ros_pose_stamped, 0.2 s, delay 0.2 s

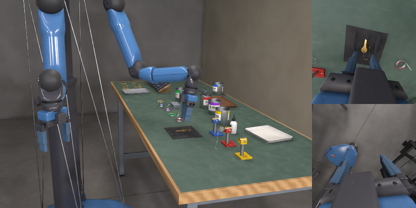R 319 -463 982, 0 0 -100, 0 -100 0, 94. L 518 191 928, -11 -11 -99, -70 71 0, 40. Base. Camera 1154 -1219 1427, -48 84 -27, 87 50 1
right_pose: {position: {x: 0.3186, y: -0.4629, z: 0.9819}, orientation: {x: -1.000, y: 0.000, z: 0.000, w: 0.000}}
right_gripper: {position: 0.0940}
left_pose: {position: {x: 0.5185, y: 0.1913, z: 0.9282}, orientation: {x: 0.379, y: -0.922, z: 0.028, w: 0.073}}
left_gripper: {position: 0.0400}
base: {forward: 0.0000, left: 0.0000, turn_left: 0.000}

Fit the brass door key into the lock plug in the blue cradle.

right_pose: {position: {x: 0.3185, y: -0.4629, z: 0.9820}, orientation: {x: -1.000, y: 0.000, z: -0.001, w: 0.000}}
left_pose: {position: {x: 0.5166, y: 0.1913, z: 0.8998}, orientation: {x: 0.373, y: -0.924, z: 0.031, w: 0.073}}
base: {forward: 0.0000, left: 0.0000, turn_left: -0.001}
